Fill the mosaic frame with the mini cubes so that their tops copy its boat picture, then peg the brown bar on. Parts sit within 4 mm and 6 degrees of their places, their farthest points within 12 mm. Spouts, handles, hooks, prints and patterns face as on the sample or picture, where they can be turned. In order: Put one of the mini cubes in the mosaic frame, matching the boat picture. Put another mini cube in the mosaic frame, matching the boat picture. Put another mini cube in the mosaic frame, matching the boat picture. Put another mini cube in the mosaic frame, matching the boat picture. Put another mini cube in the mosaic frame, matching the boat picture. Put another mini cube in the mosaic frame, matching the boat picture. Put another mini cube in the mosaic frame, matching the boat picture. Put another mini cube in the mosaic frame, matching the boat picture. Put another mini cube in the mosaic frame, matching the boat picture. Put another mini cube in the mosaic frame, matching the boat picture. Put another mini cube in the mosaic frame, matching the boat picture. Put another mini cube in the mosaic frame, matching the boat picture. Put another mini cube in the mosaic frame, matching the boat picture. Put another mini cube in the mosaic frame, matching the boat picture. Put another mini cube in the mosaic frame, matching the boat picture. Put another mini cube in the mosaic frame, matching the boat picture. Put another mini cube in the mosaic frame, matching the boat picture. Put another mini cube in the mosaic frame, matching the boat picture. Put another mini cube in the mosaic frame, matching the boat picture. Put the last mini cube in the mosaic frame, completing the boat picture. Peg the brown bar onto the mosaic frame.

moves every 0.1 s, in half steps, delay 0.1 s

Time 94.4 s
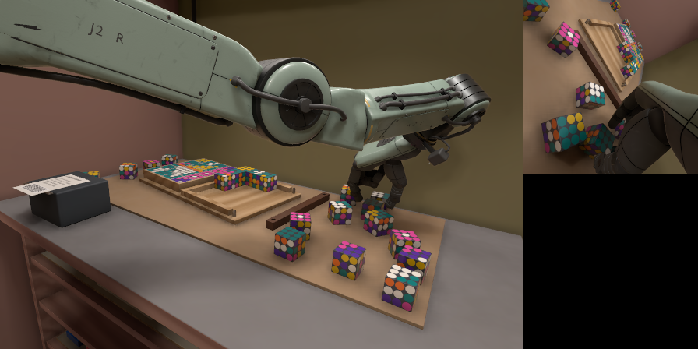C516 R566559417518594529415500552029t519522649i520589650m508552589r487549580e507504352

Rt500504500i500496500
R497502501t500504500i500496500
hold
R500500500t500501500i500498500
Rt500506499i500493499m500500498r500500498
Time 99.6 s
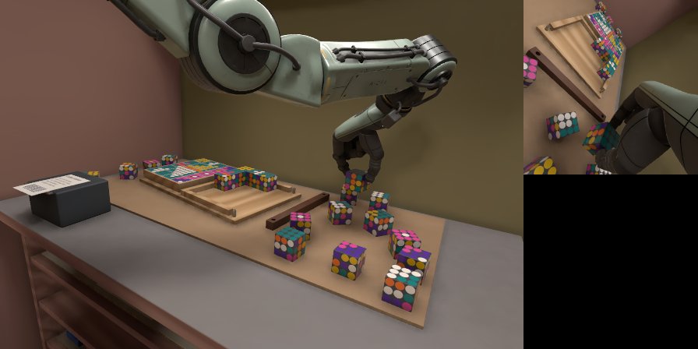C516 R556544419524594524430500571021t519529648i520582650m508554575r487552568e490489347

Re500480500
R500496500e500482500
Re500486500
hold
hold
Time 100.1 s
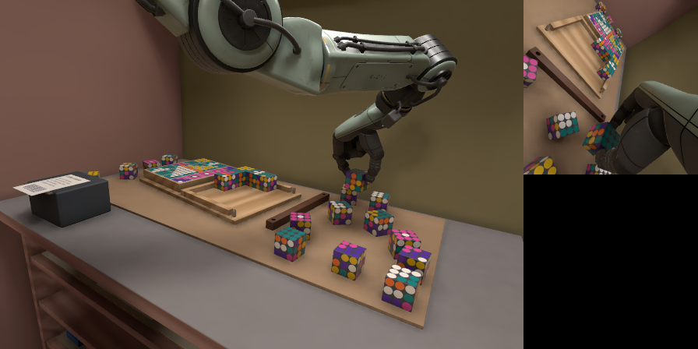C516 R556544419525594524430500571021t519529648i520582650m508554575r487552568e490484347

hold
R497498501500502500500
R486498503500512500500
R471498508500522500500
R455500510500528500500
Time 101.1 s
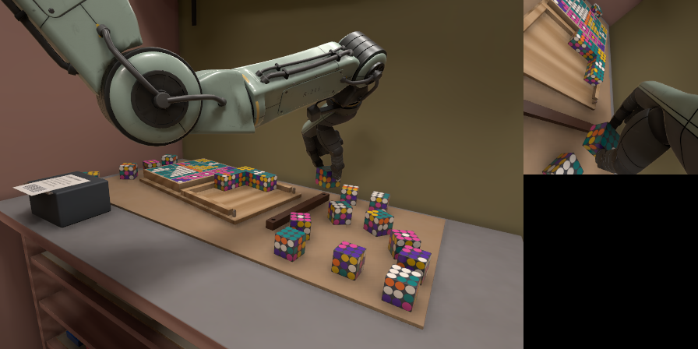C516 R537544423531594514459500591021t519529648i520582650m508554575r487552568e468504343

R409498522501538498500
R409500522500538500500
R410500520502538501500
R410500520502538501500
R408500522500536500500
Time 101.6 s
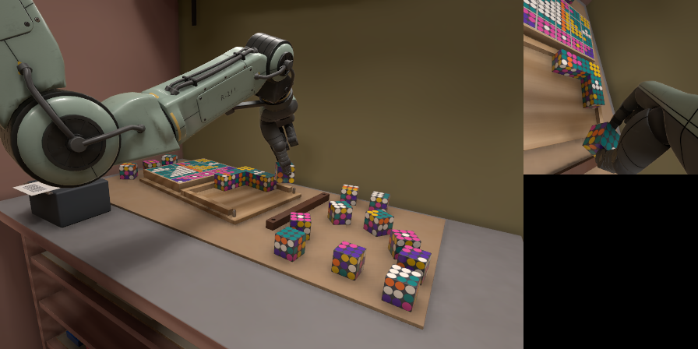C516 R513544428534594502495500600021t519529648i520582650m508554575r487552568e445515338

R409500522500536500500
R409500522500538500500
R410500520500538500500
R410500520500538500500
R412500521499538502500
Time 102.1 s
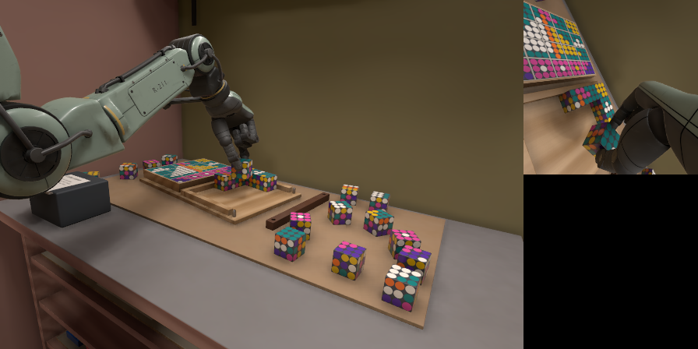C516 R487544433533594490530500595021t519529648i520582650m508554575r487552568e431519335

R417500521499538502500
R428500519500538500500
R445504515500536500500
R464510509500528500500
R481512505500518500500
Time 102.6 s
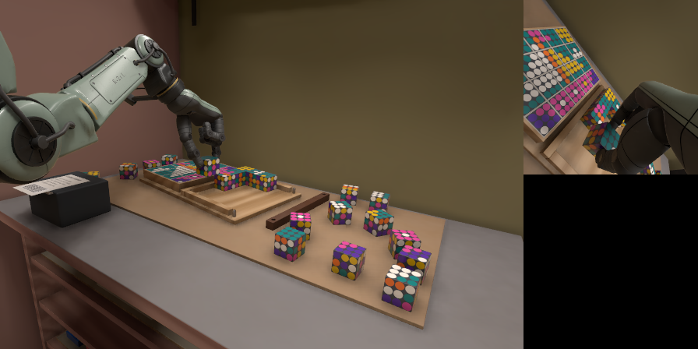C516 R468545438528594479561499579021t519529648i520582650m508554575r487552568e424518342

R493508502499508502500
hold
hold
R498514499500500500500
R498528499501502498500
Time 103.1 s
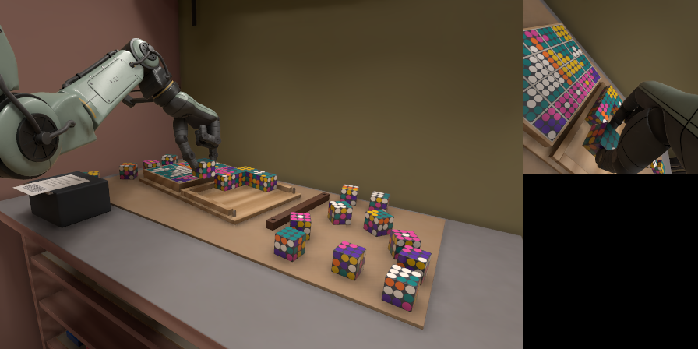C516 R466546438526594478566500575021t519529648i520582650m508554575r487552568e423517344

R498536499
R500534500
R500530500
R498526499t501510498i501490498
R497520501t500503500i500497500
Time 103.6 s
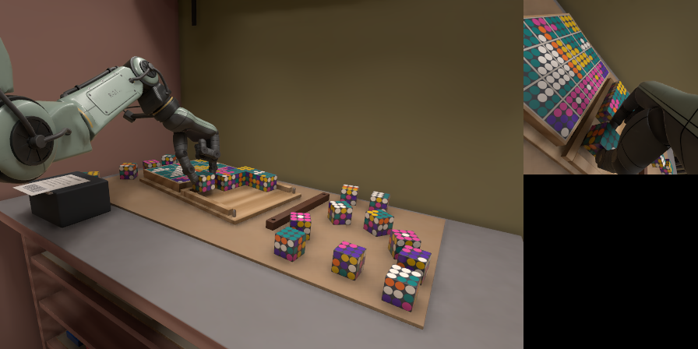C516 R466555438526594477567499575021t519529648i520582650m508554575r487552568e423518342

R497512501t500499500i500501500
R499506502
Rt500499500
R500500500i500501500
R500500500503500499500t500497500i500503500
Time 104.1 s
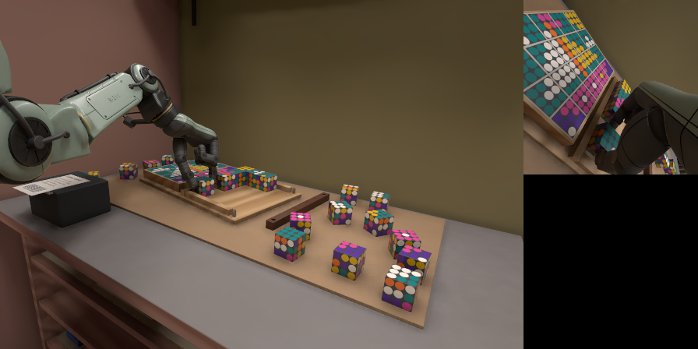C516 R466558438527594477567499575024t519526649i520584650m508554575r487552568e423518342

R497496497513500490500t500496500i500505500m500499504r500498503
R495492496522498483500m500498508r500497507
R494494493526498478500m500498509r500497508
R495496491527500474500m500500507r500499507
R500498496527500474500m500500506r500500505
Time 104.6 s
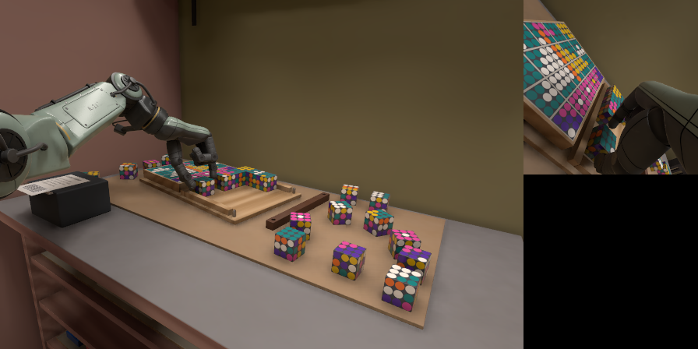C516 R465557438539592493564478573029t519523649i520589650m508552584r487549575e421520333

R504500501526500478500r500500503
R510500513516500487500
R518500520
R521500523
R518502520
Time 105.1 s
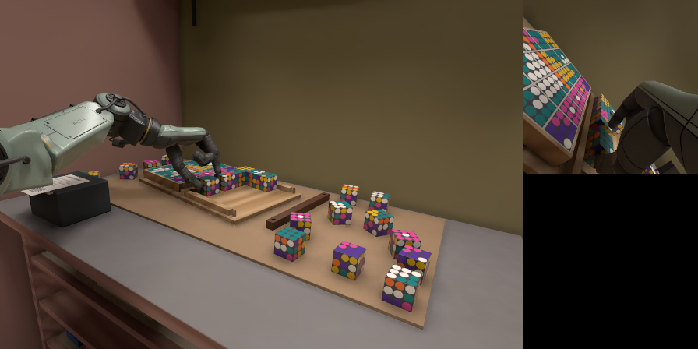C516 R468556441551586506561459568029t519522649i520590650m508552589r487549579e420521327

R512500513
R508498507
hold
hold
hold
R498494499497500503500
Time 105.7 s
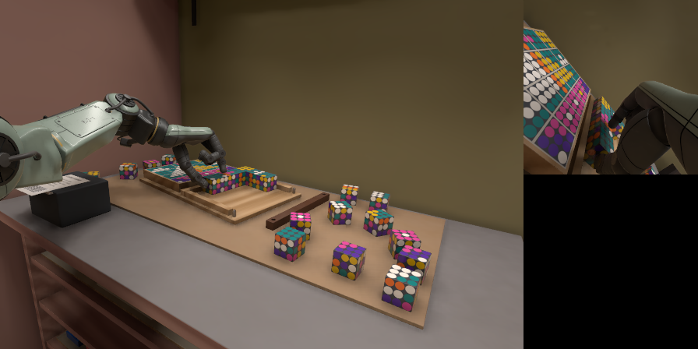C516 R471556444551586506561460569030t519522649i520590650m508552589r487549579e420521331

R497486497491500507500t501501500
R500474500484500513500
R504464501480500518500
R516466498483504515500
R530476488491508507500
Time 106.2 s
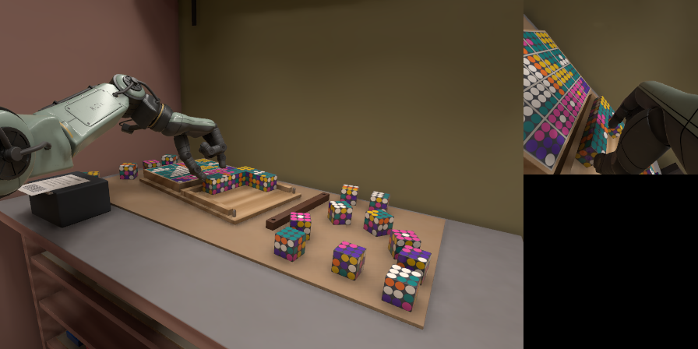C516 R470551443543590497564473572029t520523649i520590650m508552589r487549579e421519335

R549488479496510505500
R567496473496510505500
R583498464497512503500
R591500461497512503500
R596500458496512505500
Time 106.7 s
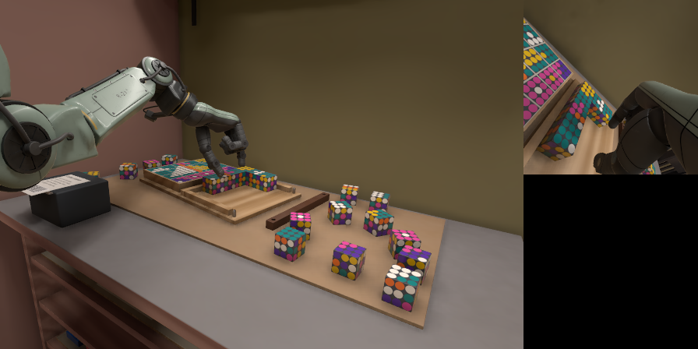C516 R485548436537592488571481567029t520523649i520590650m508552589r487549579e426519338

R596498458496512505500
R593500459497512503500
R593500459495512502500
R596498458494512504500
R596498458496512505500
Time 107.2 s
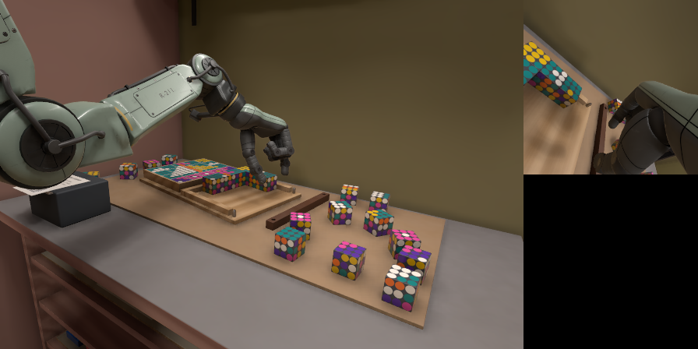C516 R511548425530593480579487560029t520523649i520590650m508552589r487549579e434517340

R595500460499512504500
R593500459497512503500
R594498458497512503500
R595498460499512504500
R596500458496510505500
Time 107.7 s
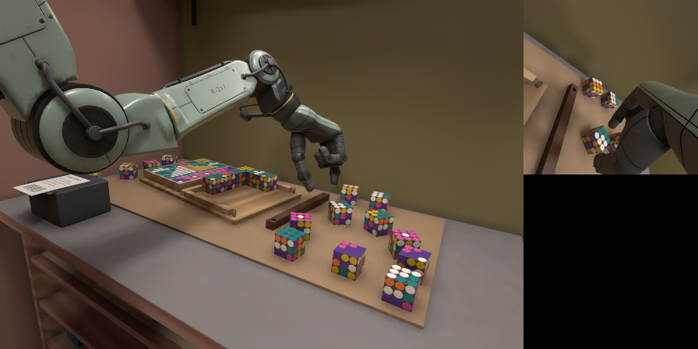C516 R538548413523594474586493550029t520523649i520590650m508552589r487549579e447513344

R593504459496510505500
R580516465499512504500
R562526473499512504500
R541526484499508502500
R523520492499506502500
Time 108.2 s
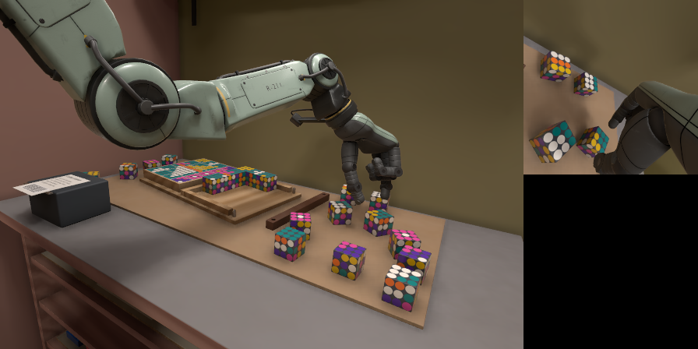C516 R561552402514594469591499541029t520523649i520590650m508552589r487549579e462506348

R509512495
hold
hold
hold
R499506502
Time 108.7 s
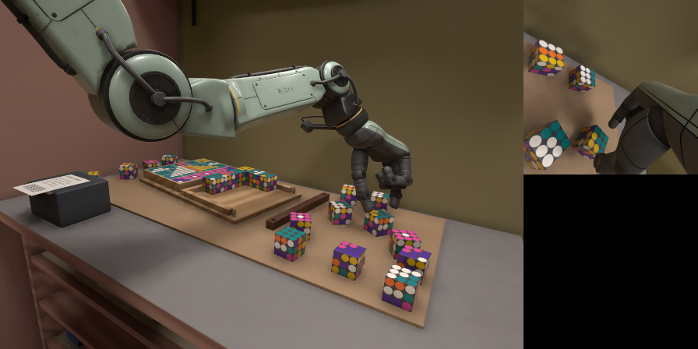C516 R564554401513594469592500538029t520523649i520590650m508552589r487549579e464504348

R499514502
R500522500
R500528500t500502500i500498500
R500524500t500505500i500495500
R500516500i500495500
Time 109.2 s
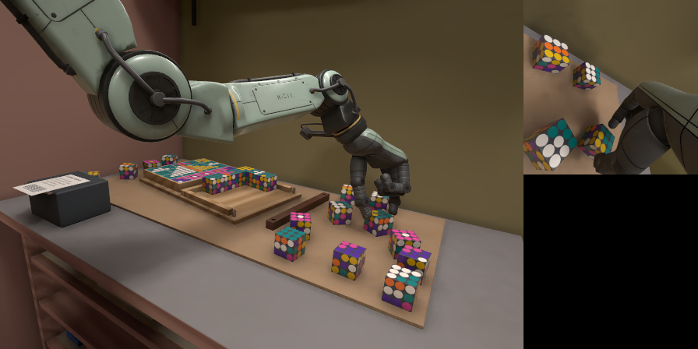C516 R564559401513594468592500538028t520523649i520589650m508552589r487549579e464504348

R500508500t499505500i500495500
Rt500501500i500499500
Rt500504499i500495499
Rt501509498i501490498m500500497r500500497
Rt501512497i502487497m500500496r500500496
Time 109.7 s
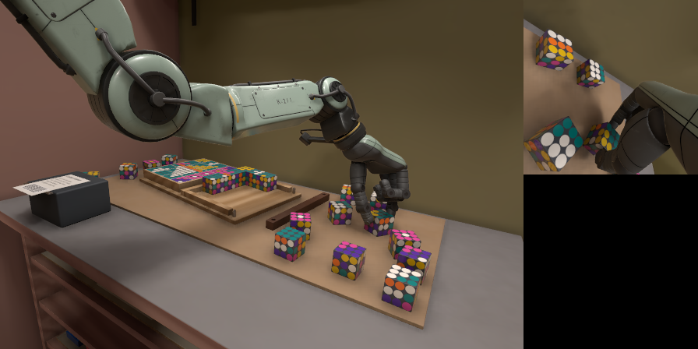C516 R564561401513594469592500538021t520528649i520584650m508552589r487549579e464504348

Rm500500496
Rt501512498i502487498m500500496r500500497
R498494499m500500496r500500497
R500484500m500500496r500500497
R500472500i501488497m500500496r500501497
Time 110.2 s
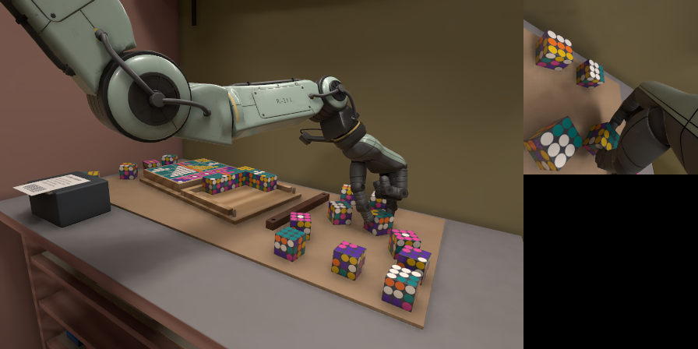C516 R564560401513594469592500538020t520529649i520582650m508552582r487549573e464504348

R500460500t501512498i501489497m500500496r500501497
R500454500t501511498i501490498r500501497
R499452502500498500500m500501498r500501497
R491452505498488499500t501512497i502489497
R484456509498478499500m500502499r499502498
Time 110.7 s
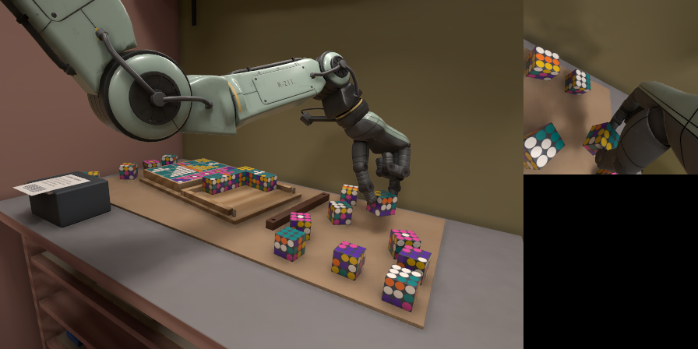C516 R563549401514594469592500540020t520529649i520583650m508553577r487550568e464504348

R473472515500470500500t501511498
R464490520499466502500t501512498
R458498524499464502500
R454500529500462500500
R453500531502462501500
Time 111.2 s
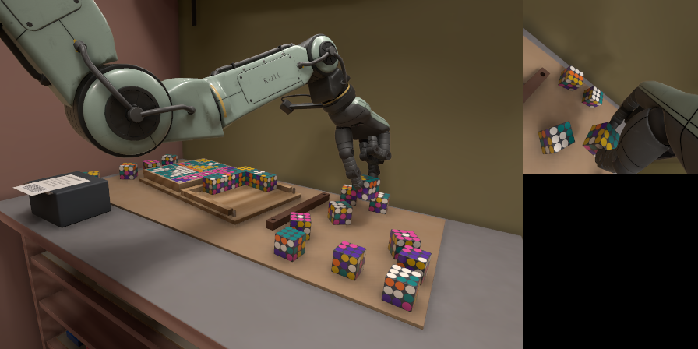C516 R555544407523594474575500566021t520529649i520583650m508554576r486552567e459508345

R452502528502464501500
R452502528500464500500
R451500530499464502500
R451500530499462502500
R454500529502462501500
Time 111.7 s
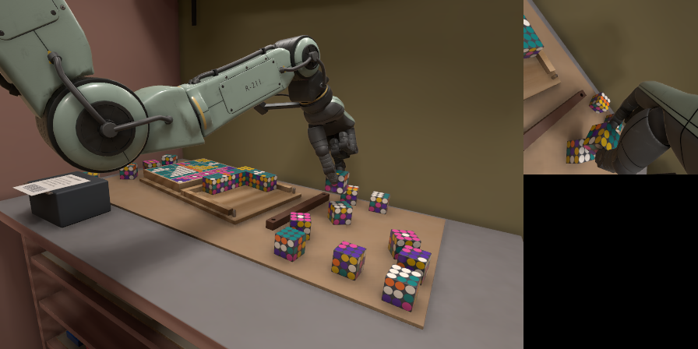C516 R542544416531594483547500588021t520529649i520583650m508554576r486552567e453512341

R454500529502464501500
R452500528499464502500
R452500528499464502500
R454500529501462503500
R454500529501462503500
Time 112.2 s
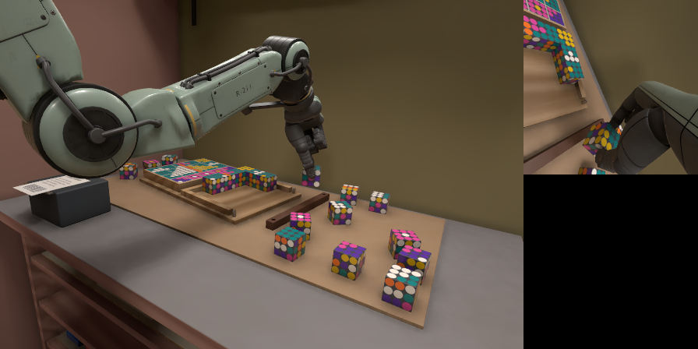C516 R529544425534594495513500599021t520529649i520583650m508554576r486552567e450513340

R454500529500464500500
R454500529500464500500
R455500527499462502500
R456498530501462503500
R454500529501464503500
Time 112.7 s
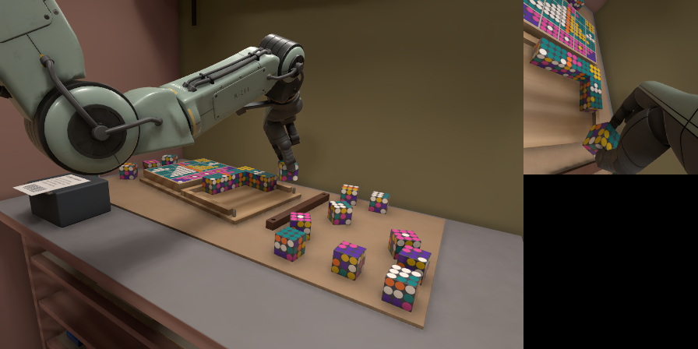C516 R516544433534594507477501597021t520529649i520583650m508554576r486552567e450513342

R454500529500464500500
R454500529500464500500
R454500529499462502500
R457500528499462502500
R464500525499464502500
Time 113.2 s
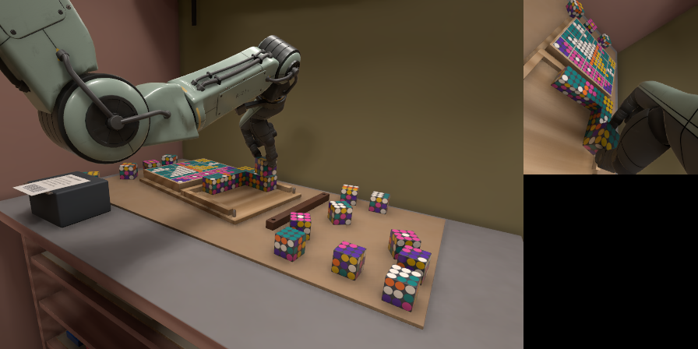C516 R503544442529594519444501583021t520529649i520583650m508554576r486552567e451511346

R471502519502466501500
R480508512502472501500
R489514506499480502500
R495510502499490502500
hold
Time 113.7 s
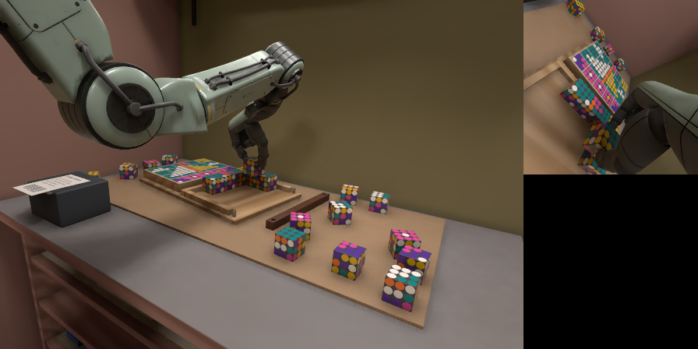C516 R497546446523594526425500566021t520529649i520583650m508554576r486552567e454507351

hold
hold
hold
R500514500
R501528498501502498500
